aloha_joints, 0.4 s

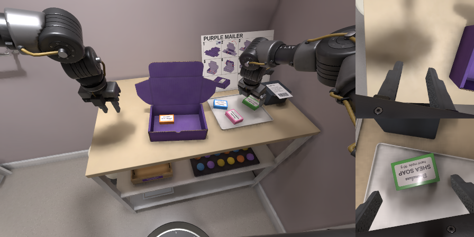R joints 101 25 -127 65 -68 -3 9, 683 -408 906, 23 -38 -90, -84 -54 1, 106. L joints 117 29 -117 107 -68 9 -14, 548 219 1003, 17 -1 -99, -2 -100 1, 36. Torso joints 715. Base. Head -4 49. Camera 128 -5 1409, 66 -4 -75, -7 -100 0
[2.040, 0.502, -2.034, 1.874, -1.184, 0.159, -0.247, 0.33, 1.759, 0.429, -2.223, 1.139, -1.192, -0.060, 0.159, 0.96, 0.715, 0.000, 0.000, 0.000, -0.065, 0.849]

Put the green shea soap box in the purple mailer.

[2.042, 0.504, -2.034, 1.875, -1.185, 0.160, -0.248, 0.33, 1.655, 0.440, -2.178, 1.031, -1.142, -0.104, 0.060, 0.60, 0.715, 0.000, 0.000, 0.000, -0.065, 0.849]
